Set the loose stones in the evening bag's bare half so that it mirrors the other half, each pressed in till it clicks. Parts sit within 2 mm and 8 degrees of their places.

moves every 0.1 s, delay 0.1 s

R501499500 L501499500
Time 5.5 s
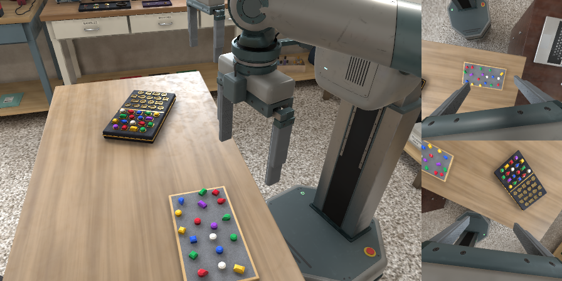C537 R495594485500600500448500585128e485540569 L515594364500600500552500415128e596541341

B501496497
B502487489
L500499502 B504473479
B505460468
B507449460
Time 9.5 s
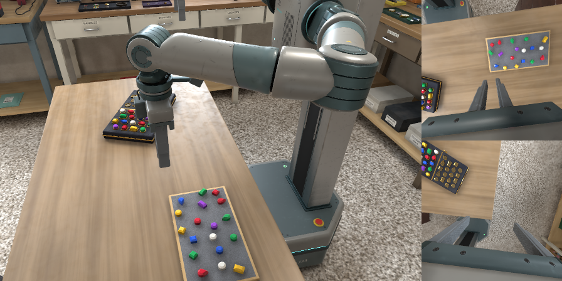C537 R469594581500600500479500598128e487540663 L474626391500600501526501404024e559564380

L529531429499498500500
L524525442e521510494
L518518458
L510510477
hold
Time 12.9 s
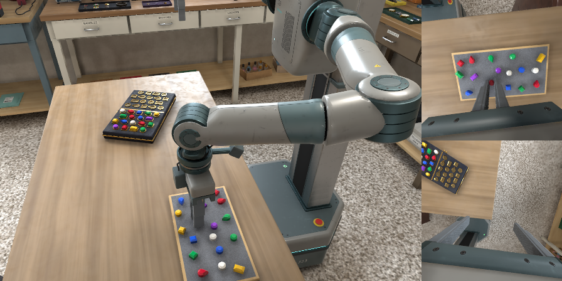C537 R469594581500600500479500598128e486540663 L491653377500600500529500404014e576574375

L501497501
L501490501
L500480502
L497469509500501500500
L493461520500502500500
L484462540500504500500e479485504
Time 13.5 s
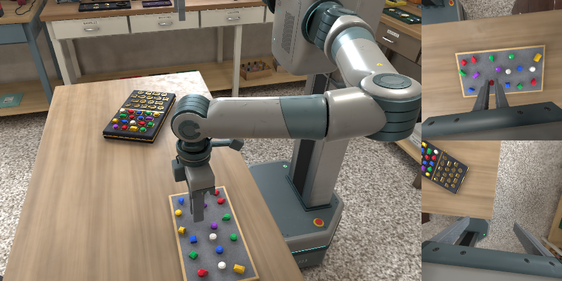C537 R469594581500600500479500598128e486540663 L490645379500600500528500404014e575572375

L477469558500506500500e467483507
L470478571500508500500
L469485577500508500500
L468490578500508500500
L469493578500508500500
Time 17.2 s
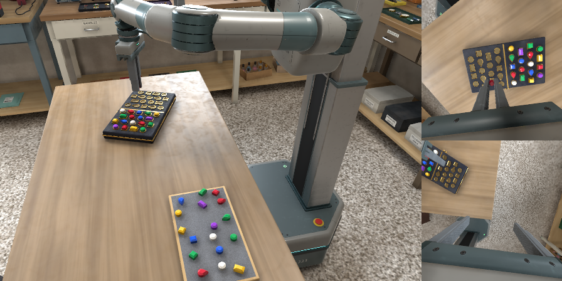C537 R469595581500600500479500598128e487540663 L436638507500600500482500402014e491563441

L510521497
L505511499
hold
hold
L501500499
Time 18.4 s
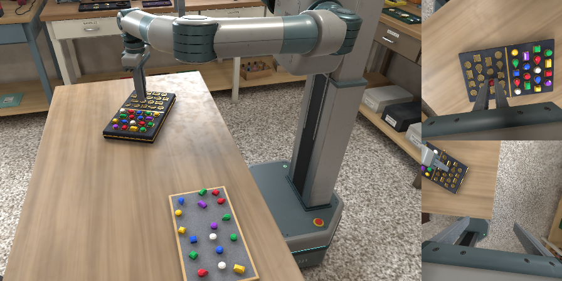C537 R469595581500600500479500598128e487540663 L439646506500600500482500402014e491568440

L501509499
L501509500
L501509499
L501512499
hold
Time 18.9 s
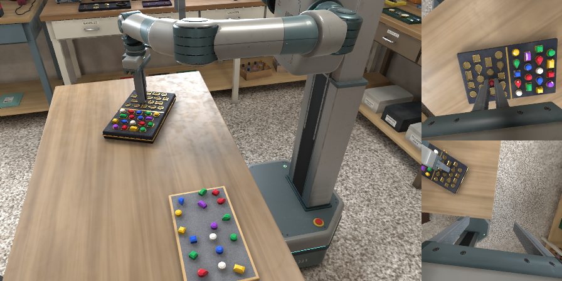C537 R469594581500600500479500598128e487540663 L439647507499600500482500402014e491569440

hold
hold
L501506499
L502501499
L502500499
L502499499499500500510
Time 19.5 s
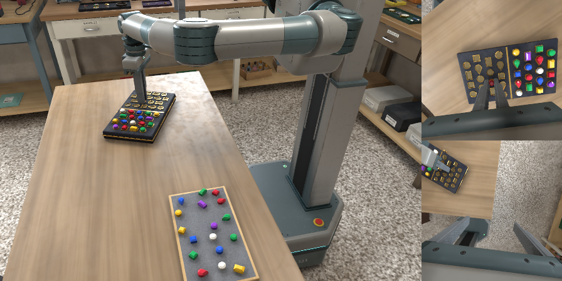C537 R469595581500600500479500598128e486540663 L439647507500600500482500402014e491569440

L502499499500500500507
L502499499500500500500
hold
L501497500
L501491500
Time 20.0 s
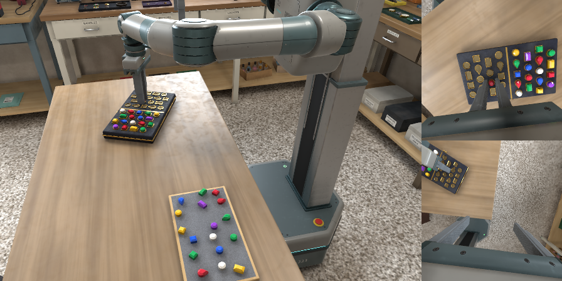C537 R469594581500600500479500598128e487540663 L439647506500600500482500402021e491569440

L501485498e501490500
L504484491500499500500
L508488479500497500503
L514493458500495500500
L520495440500493500500
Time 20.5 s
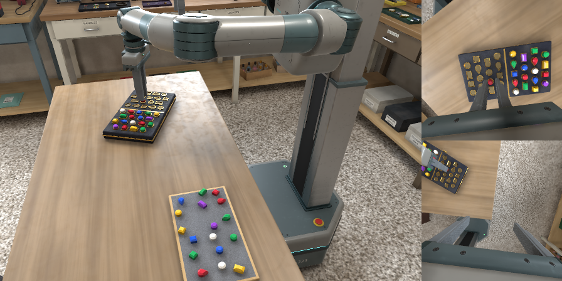C537 R469595581500600500479500598128e487540663 L440643503500600500484500401024e493565435

L525497426500491500500
L528497421500490500500
L528498419500490500500e545499440
L528498419500490500500e547500444
L528499419500491499500e549500448
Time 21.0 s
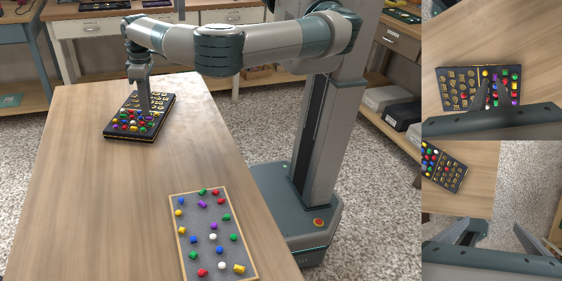C537 R469594581500600500479500598128e487540663 L449642474499600500496500400024e510564410

L528499420500490499500e550502452
L528499420500490499500e551503456
L528499420500490500500e553504459
L528500419499490500500e553505463
L528500419499491500500e553505467
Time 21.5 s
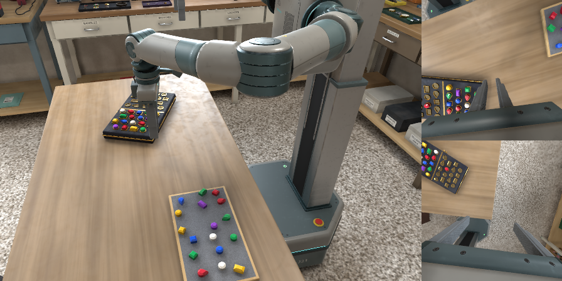C537 R469594581500600500479500598128e487540663 L460642442500600501510501400024e532565392

L528499419499490500500
L527499420500490500500
L527499420500490500500
L527500420499490500500
L528502421499491499500e541507485
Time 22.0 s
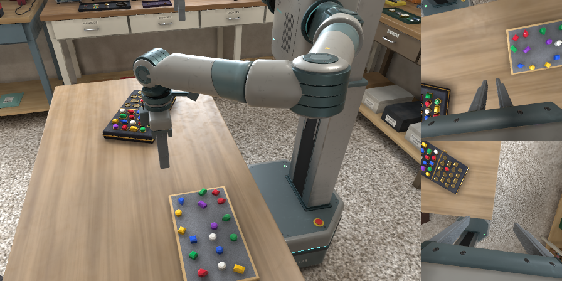C537 R469594581500600500479500598128e487540663 L470642410500600501523501403024e553568381

L527505424499491500500e536505488
L522510439499492500500
L516516456499494500500
L509517475
L505514489
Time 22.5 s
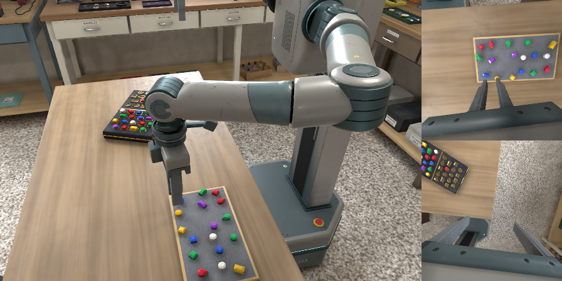C537 R469594581500600500479500598128e486540663 L479646384500600500533500406024e564571377

L502508497
hold
hold
hold
hold
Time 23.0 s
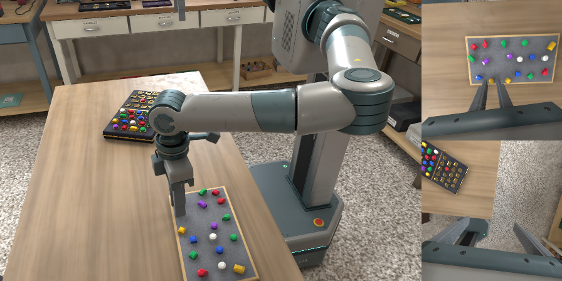C537 R469594581500600500479500598128e486540663 L480649382500600500534500406024e565572377

hold
hold
L500498502
L500498503
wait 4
L500506500
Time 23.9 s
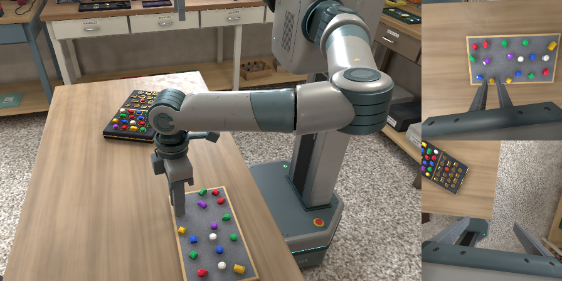C537 R469594581500600500479500598128e486540663 L480649383500600500534500406024e564572377

L500511500
L501512500
L501508500
hold
L501501501500500500476
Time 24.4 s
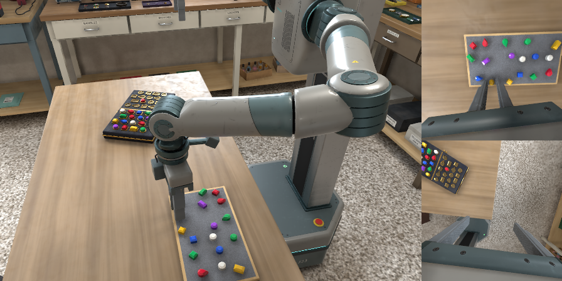C537 R469594581500600500479500598128e486540663 L479653383500600500534500406024e564573378

hold
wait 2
L501498501
L501490501
L500482502
L499475510500501500500
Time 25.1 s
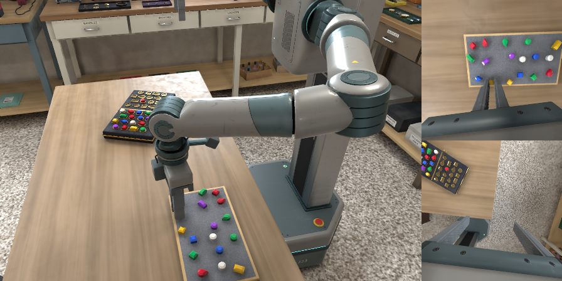C537 R469594581500600500479500598128e486540663 L479652383500600500534500406014e564572377

L497473521500503500500
L492476542500506500500
L488481561500508500500e475489508
L485487575500510500500e467489511
L484491581500510500500e461489514
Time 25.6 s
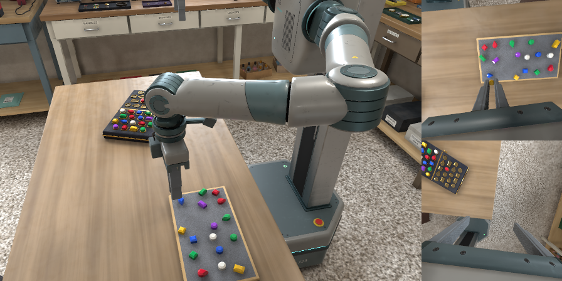C537 R469594581500600500479500598128e486540663 L476643396500600500528500404014e558569379

L484494583501511500500
L485496583501511500500
L485497583501511500500
L485498583501511500500e446494528
L484498583501511500500e444493532
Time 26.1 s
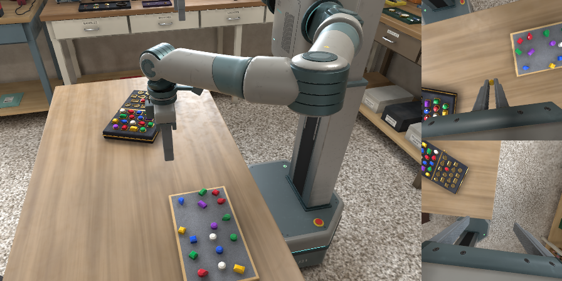C537 R469594581500600500479500598128e486540663 L470641428500600499513499401014e541566387

L484498583500511500500e444494535
L484499583500511500500e444495539
L484499583500511500500e444496544
L484499582501511500500e445497548
L484499582501511500500e448498550
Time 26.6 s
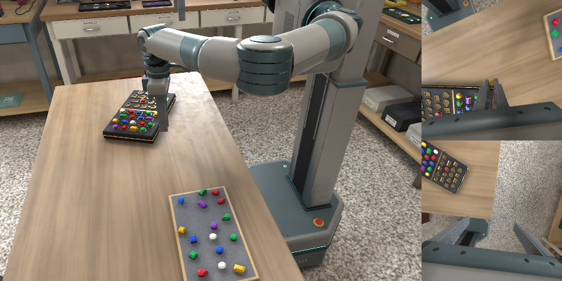C537 R469595581500600500479500598128e486540663 L463641461500600499498499400014e518563402

L485499582501510500500e450500553
L486501578501510501500e453501556
L489503564500508501500
L492504546500506501500
L496506526
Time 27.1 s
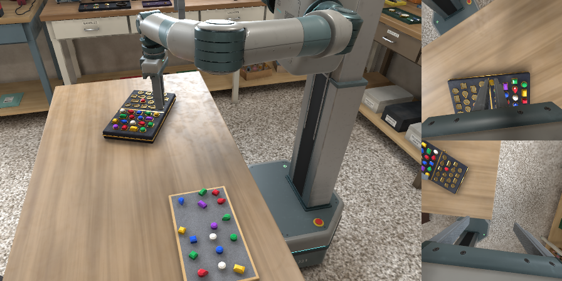C537 R469595581500600500479500598128e486540663 L456642491500600499485499401014e501563422

L499507511501502500500
L501506503
hold
hold
hold
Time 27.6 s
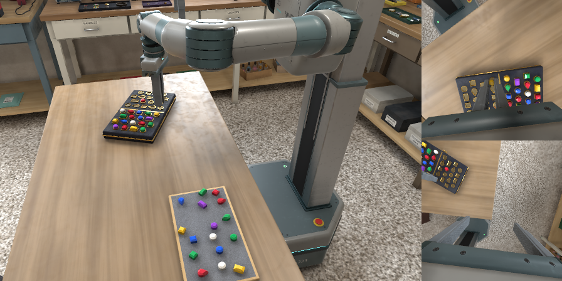C537 R469594581500600500479500598128e487540663 L456644496500600500482500402014e499565424

hold
hold
hold
L501500498
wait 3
L502499499
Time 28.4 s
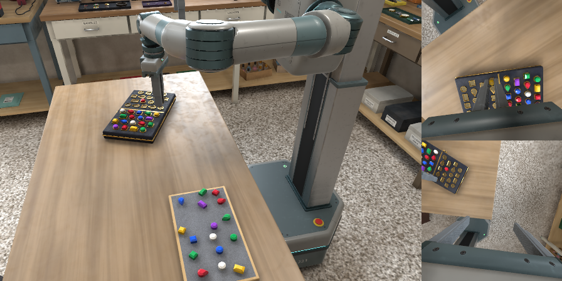C537 R469595581500600500479500598128e487540663 L456644496500600500482500402014e500565424

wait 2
L501502499
L501505500
L501507500
L501508500
L501508499
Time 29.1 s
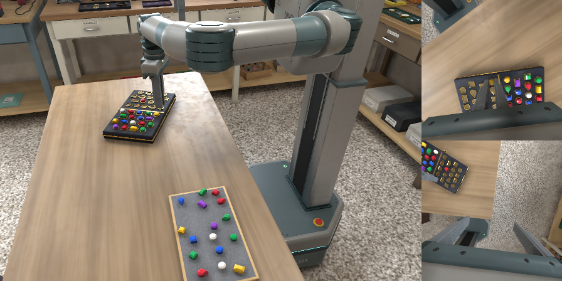C537 R469595581500600500479500598128e487540663 L456646496500600500482500402014e499566424

L501509499
L501509499
L501512499
L501512499500500500500
hold
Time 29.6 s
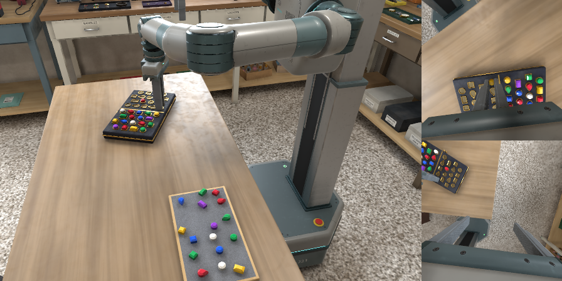C537 R469594581500600500479500598128e486540663 L456647496500600500483500402014e499567424

L502505499
L502500499
L502499499
hold
hold
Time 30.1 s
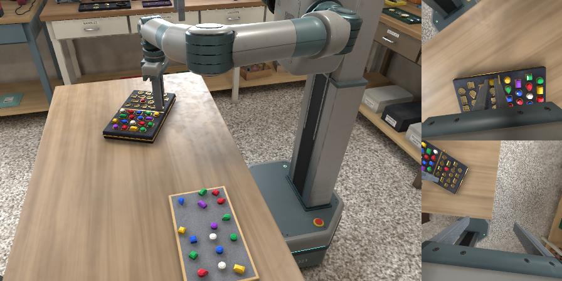C537 R468595581500600500479500598128e486540663 L456647496500600500482500402014e499567424

hold
hold
hold
L502499499500500500510
L502499499500500500507
hold
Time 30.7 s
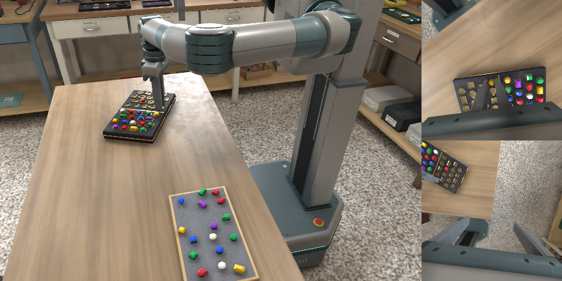C537 R469594581500600500479500598128e487540663 L456647496500600500482500402024e500567424

hold
L500495500
L500487500
L503483496
L507485487500498500500
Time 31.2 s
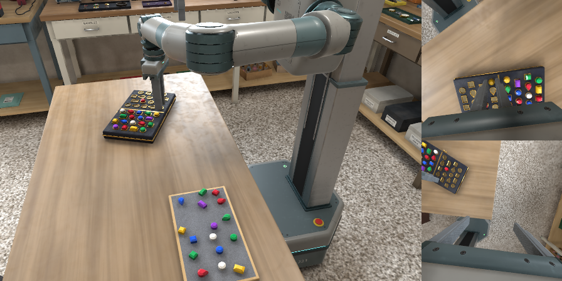C537 R469595581500600500479500598128e487540663 L456645495500600500483500402021e500565424

L514490471500496500503
L522495452500493500500e530495461
L529497436500490500500
L533498427500489500500
L535498424500488500500
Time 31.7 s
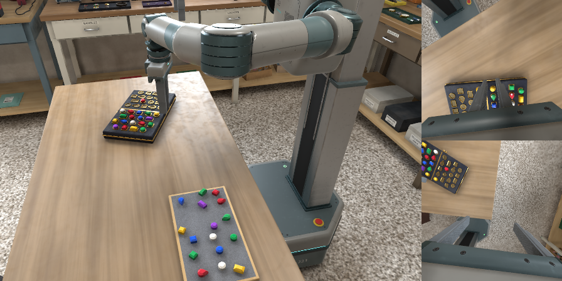C537 R469595581500600500479500598128e487540663 L464642477500600500492500400024e512563408

L535499424500488500500
L535499424500488499500e563503451
L536499425500488499500
L536499425500489499500
L536499425499489500500
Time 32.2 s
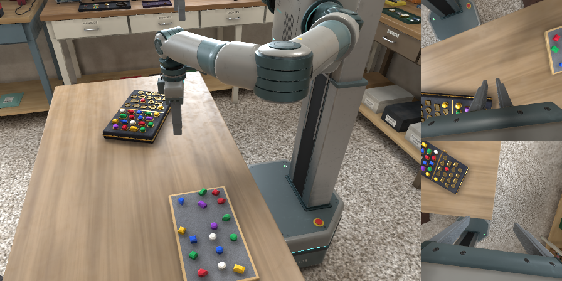C537 R469594581500600500479500598128e487540663 L477642447500600501508501400024e538565388

L535499424499488500500
L535499425499488500500e568507474
L535499425500488499500
L535500425500488499500
L535500425500488500500
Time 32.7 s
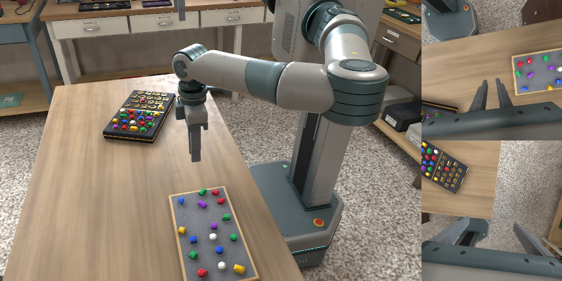C537 R469594581500600500479500598128e487540663 L491642417500600501524501403024e567569377

L535500425499489500500
L535501425499489500500
L535502426499489500500
L531507435499490499500
L524514450499492499500
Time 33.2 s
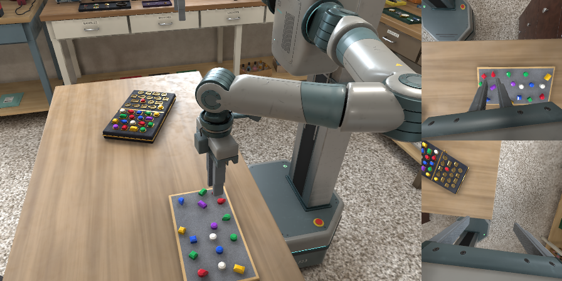C537 R469594581500600500479500598128e486540663 L504643387500600501539501408024e589574374

L516517468499495500500
L508516484499497500500
L504511494
hold
hold
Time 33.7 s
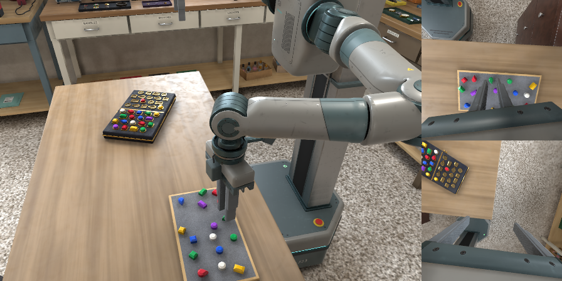C537 R469594581500600500479500598128e486540663 L508649379500600500543500410024e593576374

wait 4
L500498502
L500498503
hold
hold
hold
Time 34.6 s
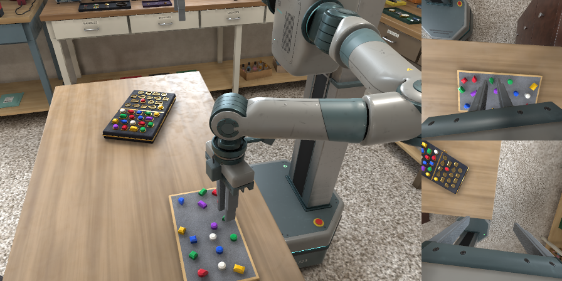C537 R469594581500600500479500598128e486540663 L508649379500600500543500410024e593576374

hold
L500505501
L500511501500499500500
L500512501
L500508501
hold
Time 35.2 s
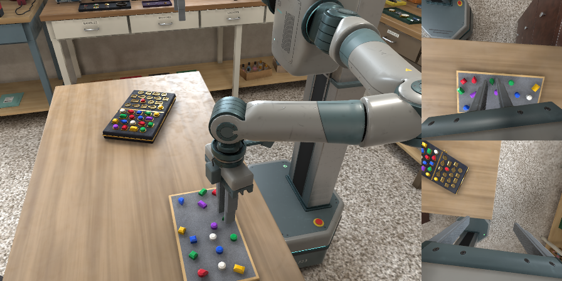C537 R469594581500600500479500598128e486540663 L508652380500600500544500410024e592576374

L501501501500500500476
hold
hold
hold
L501498500
L501490500
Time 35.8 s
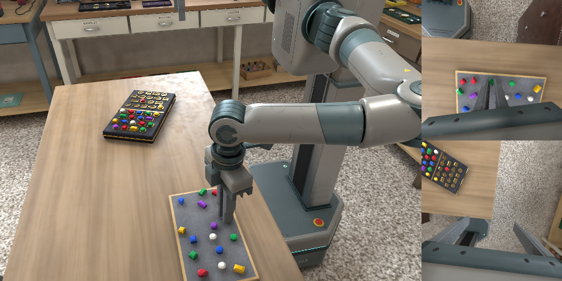C537 R469594581500600500479500598128e486540663 L508653380500600500544500410013e592576374

L501482502e499495501
L497475510499501500500e495492501
L491473521499503500500e488490500
L481476540500506500500
L472481557500509500500
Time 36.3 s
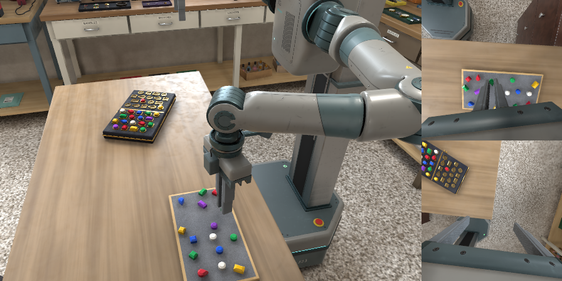C537 R469594581500600500479500598128e486540663 L505645384500600500542500409013e590574374

L465487570500510500500
L463492576500511500500e442487506
L463494578501512500500e436486510
L463496578501512500500e433486514
L463496578501512500500e429488519
